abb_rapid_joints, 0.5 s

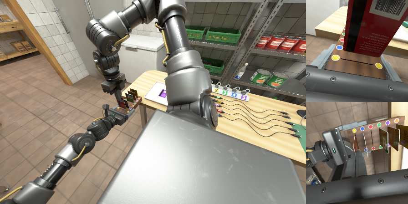R joints -36 137 36 127 -59 23 162, 420 -346 129, 0 0 -100, 1 -100 0, 0. L joints 61 -15 -91 71 -12 -3 -119, 422 -375 17, 1 -97 -25, -100 -1 0, 88. Torso joints 662. Camera 86 -73 500, 31 -63 -71, -90 -44 0
T_ROB_R: MoveAbsJ [-35.7,137.4,35.9,127.3,-58.6,22.7,161.8], vmax, fine, tool0;
T_ROB_R: g_MoveTo 0.0;
T_ROB_L: MoveAbsJ [60.9,-15.1,-90.8,70.7,-11.6,-3.3,-118.9], vmax, fine, tool0;
T_ROB_L: g_MoveTo 87.9;
Set_torso [662.3];

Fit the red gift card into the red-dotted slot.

T_ROB_R: MoveAbsJ [-28.8,134.1,38.1,122.0,-68.5,31.5,152.6], vmax, fine, tool0;
T_ROB_L: MoveAbsJ [60.9,-15.1,-90.8,70.6,-11.7,-3.3,-118.8], vmax, fine, tool0;
T_ROB_L: g_MoveTo 78.0;
